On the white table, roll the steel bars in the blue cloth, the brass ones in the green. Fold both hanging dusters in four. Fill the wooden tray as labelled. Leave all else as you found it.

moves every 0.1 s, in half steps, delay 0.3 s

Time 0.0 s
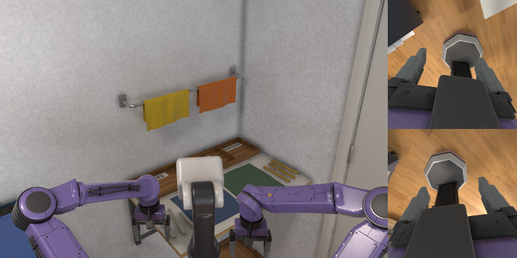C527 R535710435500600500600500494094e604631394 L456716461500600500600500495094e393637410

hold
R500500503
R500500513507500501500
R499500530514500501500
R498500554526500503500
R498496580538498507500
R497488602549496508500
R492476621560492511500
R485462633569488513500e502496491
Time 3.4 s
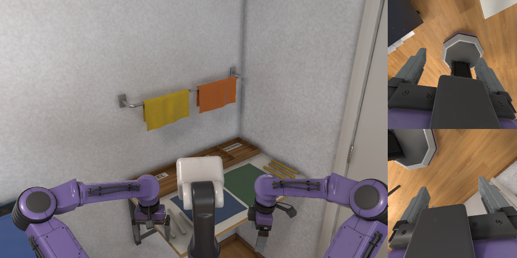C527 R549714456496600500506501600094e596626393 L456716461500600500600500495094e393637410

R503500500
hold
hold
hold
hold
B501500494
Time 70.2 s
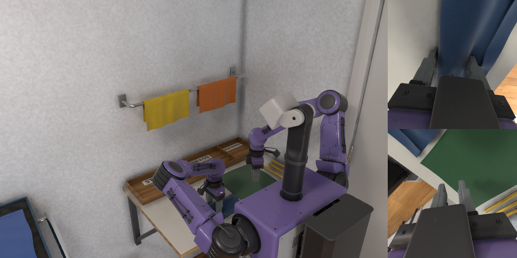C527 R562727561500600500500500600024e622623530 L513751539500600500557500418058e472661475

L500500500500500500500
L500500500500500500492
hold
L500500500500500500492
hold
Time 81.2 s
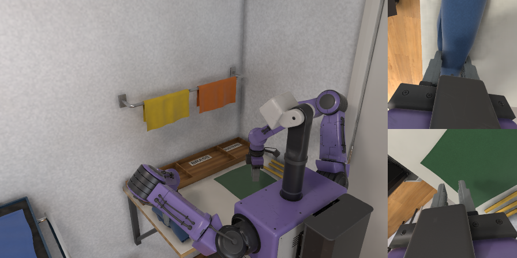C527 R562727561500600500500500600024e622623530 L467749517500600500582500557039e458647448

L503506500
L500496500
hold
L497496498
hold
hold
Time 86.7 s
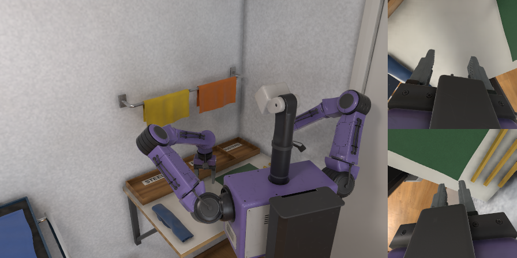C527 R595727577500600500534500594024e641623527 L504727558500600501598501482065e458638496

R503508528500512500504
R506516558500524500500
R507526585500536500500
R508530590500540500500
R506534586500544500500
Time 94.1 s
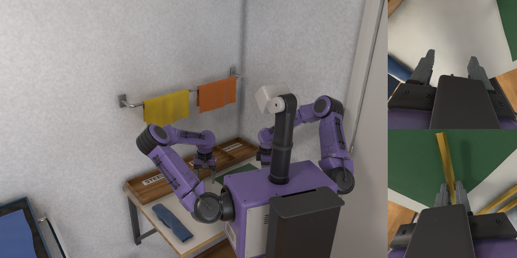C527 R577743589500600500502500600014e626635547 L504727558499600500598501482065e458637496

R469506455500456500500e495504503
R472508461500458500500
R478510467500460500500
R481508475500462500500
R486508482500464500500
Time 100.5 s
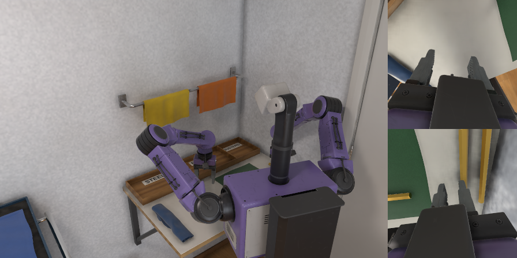C527 R603745607508600505577491563024e625635547 L504727558499600501598501482065e458638496

hold
hold
hold
hold
R500504500
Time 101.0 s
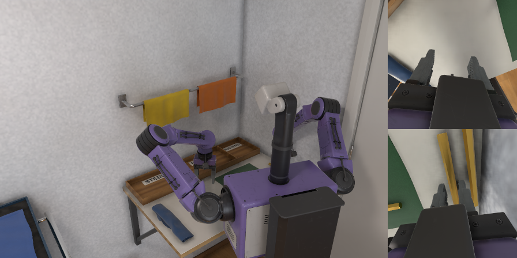C527 R606747609509599506580489559024e625636548 L504727558500600501598501482065e458638496

R500510500
R500514500
R502516501
R502514501
R502514501
R500512500
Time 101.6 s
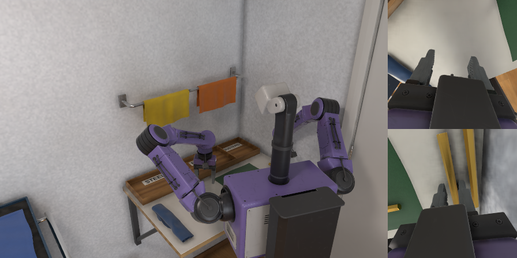C527 R606749610509599506580489559024e624637549 L504727558500600501598501482065e458638496

hold
hold
hold
R501500498500500500476
hold
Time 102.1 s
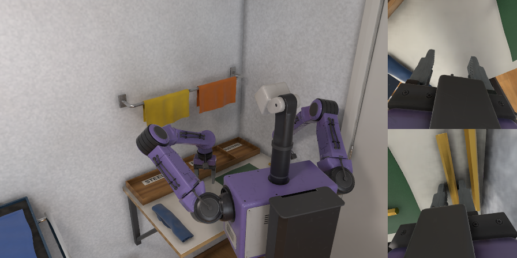C527 R606751610509599506580489559024e624638550 L504727558500600501598501482065e458638496

hold
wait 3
R497488498
R494478495
R489468494
R489466491500498500500
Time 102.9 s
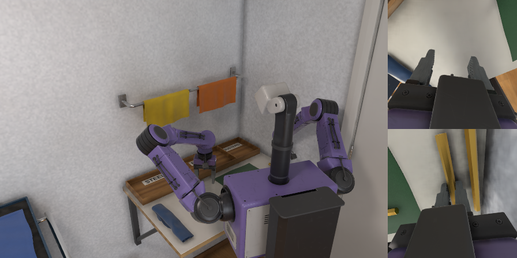C527 R606750609509599506580489559014e624638549 L504727558499600500598501482065e458638496

R485470490500494500500
R483478489500488500500
R478486486499478502500
R474490485499472502500
R471492482499466502500
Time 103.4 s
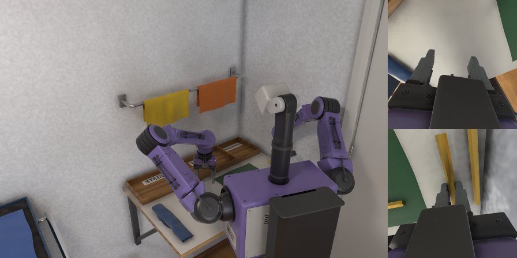C527 R603745608509599506577489562014e624635546 L504727558499600501598501482065e458638496

R465492480500464500500
R460494476500462500500
R457494474502460501500
R454494471502460501500
R452494470502458501500
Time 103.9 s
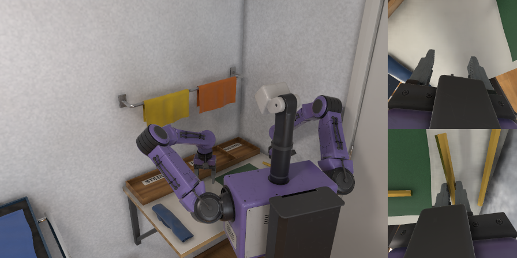C527 R596743604506599508560490580014e624633545 L504727558499600500598501482065e458638496

R451494469499458502500
R452496470499458502500e504500501
R452498470499456502500e506502502
R452500470500454500500e505502504
R452500467500452500500
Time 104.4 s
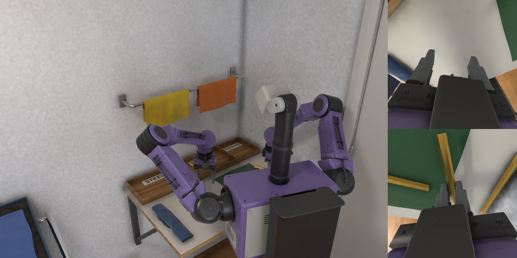C527 R587743598503600509533490594014e624632544 L504727558500600501598501482065e458638496

R450500466500452500500
R449500465500452500500
R449502465500454500500
R450504466500454500500
R453504469502456501500
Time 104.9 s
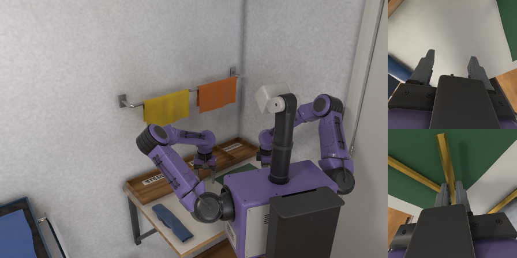C527 R576743591500600510500490600014e624632544 L504727558499600500598501482065e458637497

R458504472502458501500
R463504473502462501500
R470506477500464500500
R475506480500466500500
R481506485500466500500
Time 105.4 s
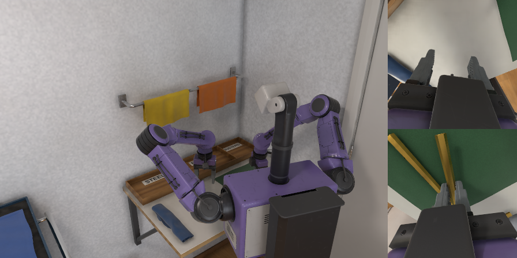C527 R568744586497599510473489596014e622633546 L504727558499600501598501482065e458637497

R483506489500468500500
R488504493500472500500
R492504497500474500500
R497506498
R500508497500490500500
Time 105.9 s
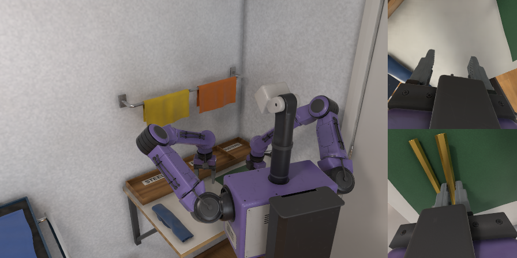C527 R564746582495599509451490586014e622636548 L504727558499600501598501482065e458637497

hold
R501504498
R500500500
hold
hold
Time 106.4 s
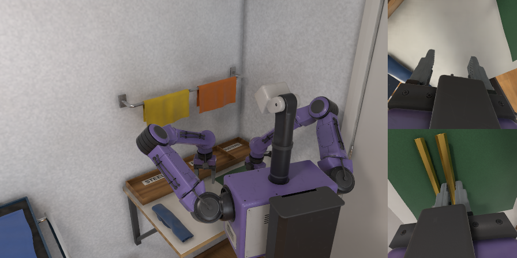C527 R563747582494599508444490582014e623637549 L504727558500600501598501482065e458637497

hold
R500504500
R500512500
R500516500
R501518498e498512509
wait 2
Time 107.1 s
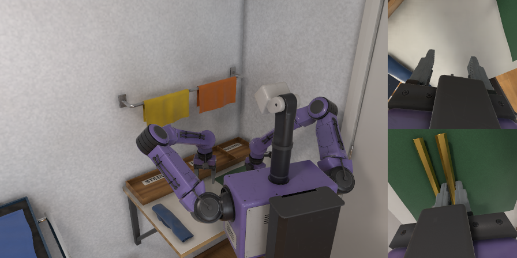C527 R563749582494599508444490582014e622638549 L504727558500600501598501482065e458637497

R498500499
hold
hold
R500498500
R500500500500500500510
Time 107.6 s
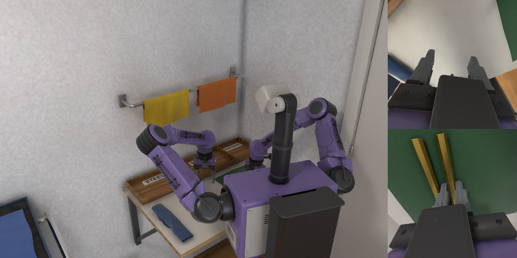C527 R563750582494599508444490582014e622639550 L504727558499600501598501482065e458637497

R501498498500500500504
R501500498
hold
hold
hold
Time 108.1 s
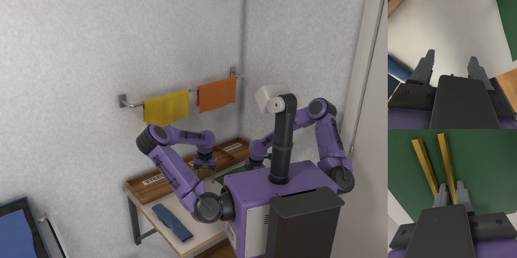C527 R563750582494599509444490582018e622639550 L504727558500600501598501482065e458637497

R500490500
R501480498
R501470498
R502470497
R501478498
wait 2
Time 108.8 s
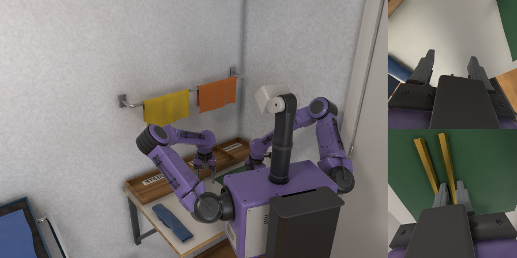C527 R563747582494599509444490582018e624637549 L504727558500600501598501482065e458637497

hold
R508494506500508500500
R516488512503518500500
R522484517503526500500
R525486520504530498500
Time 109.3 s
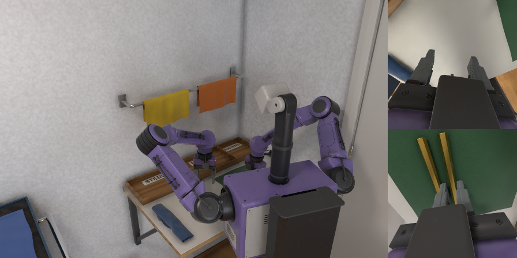C527 R564745582494599508444490583018e624636548 L504727558500600501598501482065e458637497

R525486520504532498500
R527488521502532497500
R526488523502532497500
R528488522502532497500
R530490523504534498500
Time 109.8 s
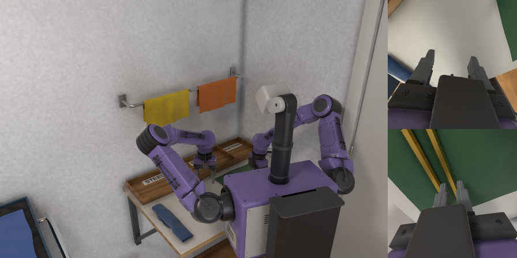C527 R569742586498599512465488593018e624633545 L504727558500600501598501482065e458637497

R531490525504536498500
R533492526504536498500
R534492524504538498500
R536492526504538498500
R537494527504540498500
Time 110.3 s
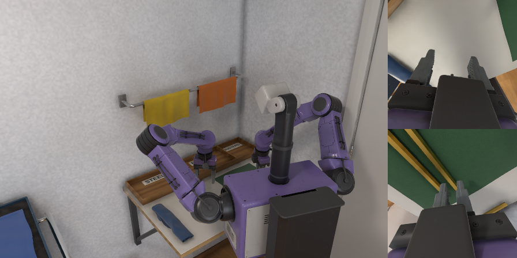C527 R575740591502599514488486598018e623631543 L504727558499600501598501482065e458637497

R536496528504540498500e494498498
R539496528504540498500
R539498528504542498500
R542498531504544498500
R542498531505546497500
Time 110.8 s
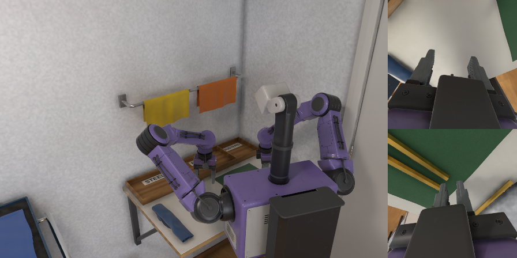C527 R582739596507599516514484598018e621629541 L504727558500600501598501482065e458637497

R544498532505546497500
R545500533505542497500
R545502533507536498500
R544504532508530496500
R542506531510526497500
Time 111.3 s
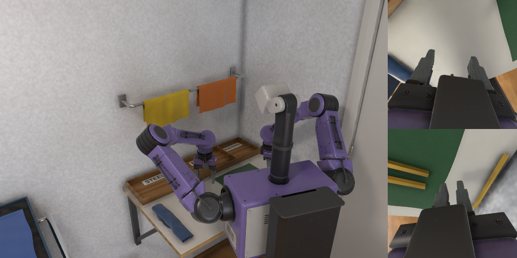C527 R592739603514598515546480587018e618629541 L504727558500600501598501482065e458637496

R541510529510524497500
R538512530510522497500
R537514527508520496500
R536516526508518496500
R534516524508516496500
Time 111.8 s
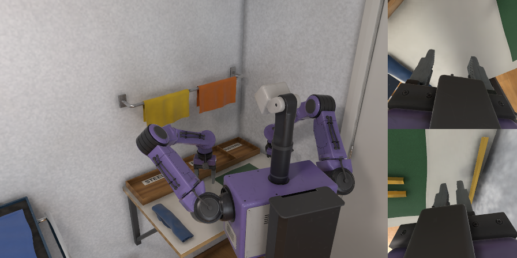C527 R600740610519596518560474575018e616631543 L504727558500600501598501482065e458637496

R533516523508516496500
R530516521507516498500
R527514521507514498500
R528514519507514498500
R525514517507512498500
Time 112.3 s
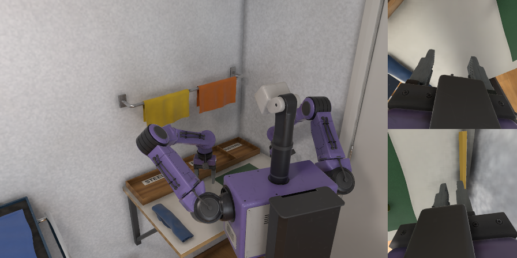C527 R607743614523595521568469567018e613634545 L504727558499600501598501482065e458637496

R519508512
hold
R503502502500502500500
hold
hold
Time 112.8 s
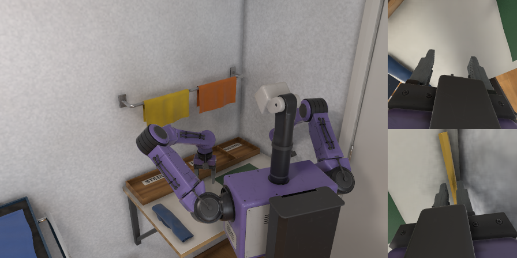C527 R611746617526594522572466560018e612636547 L504727558500600501598501482065e458637497

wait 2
R502504501
R502508501
R503512502
R503514502
R505514504
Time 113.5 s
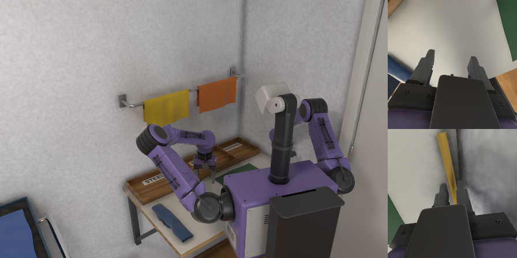C527 R611746618526594522573466560018e612636547 L504727558500600501598501482065e458637497

R505514504
R503512502
R503508502
hold
R500502500
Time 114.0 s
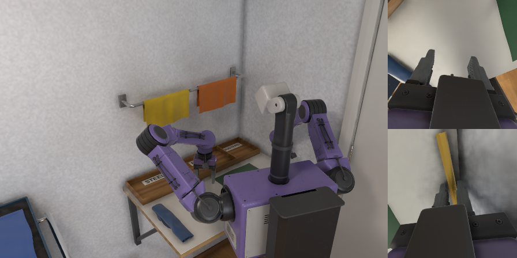C527 R612750618526594522573466560018e612638549 L504727558500600501598501482065e458637497

hold
hold
hold
R500502500500500500493
hold
R500500500500500500495
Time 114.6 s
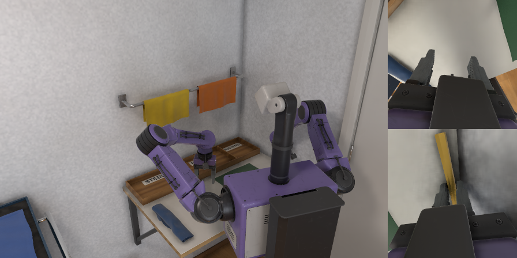C527 R612750619526594522572466560018e612639549 L504727558499600501598501482065e458637497

hold
hold
R500502500500500500504
hold
hold
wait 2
